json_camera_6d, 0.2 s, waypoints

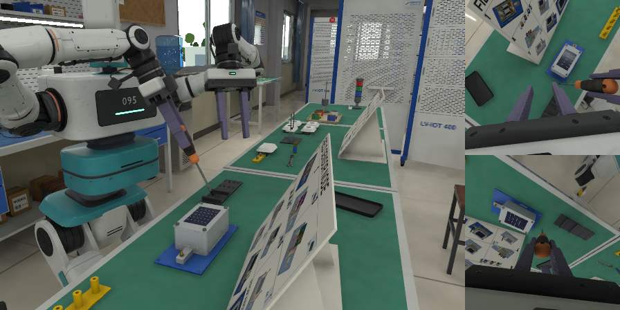R -118 -35 845, 43 86 28, -1 -30 95, 32. L 7 -54 872, 10 99 -6, -95 7 -30, 46. Base. Camera 427, 1 -96 -29
{"right": {"position": [-0.118, -0.035, 0.845], "rotation": [-0.905, 0.407, 0.123, -0.006, -0.301, 0.954], "gripper": 0.032}, "left": {"position": [0.007, -0.054, 0.872], "rotation": [0.295, -0.087, -0.952, -0.950, 0.075, -0.302], "gripper": 0.046}, "base": [0.000, 0.000, 0.000]}

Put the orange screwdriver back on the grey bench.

{"right": {"position": [-0.117, -0.034, 0.845], "rotation": [-0.902, 0.423, 0.092, -0.041, -0.296, 0.954], "gripper": 0.000}, "left": {"position": [0.005, -0.050, 0.862], "rotation": [0.498, 0.021, -0.867, -0.860, 0.140, -0.490], "gripper": 0.046}, "base": [0.000, 0.000, 0.000]}
